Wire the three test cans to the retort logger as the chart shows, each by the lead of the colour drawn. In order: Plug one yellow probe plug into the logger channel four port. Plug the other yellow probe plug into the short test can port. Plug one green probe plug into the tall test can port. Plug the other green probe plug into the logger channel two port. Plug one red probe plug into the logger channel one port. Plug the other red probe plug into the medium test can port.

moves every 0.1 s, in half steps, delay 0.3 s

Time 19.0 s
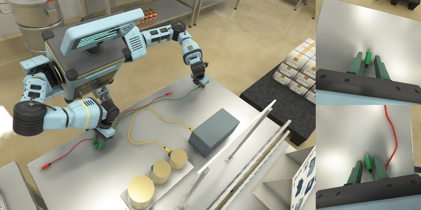C549 R445726372470588464422500563031e404645352 L594727494537588529562500422032e547661547

hold
hold
hold
R504480495500494500500 L503480497499506502500
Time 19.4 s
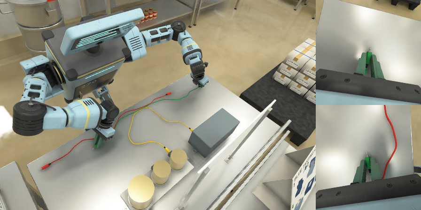C549 R445726372471588464422500563013e403645352 L593727494537588530563500422013e547661547

R508460494500488500500 L501454493499514502500
R508450494500478500500 L497436485500524500500
R511452491500470500500 L494434476500534500500
R516454485500466500500 L491442461500538500500
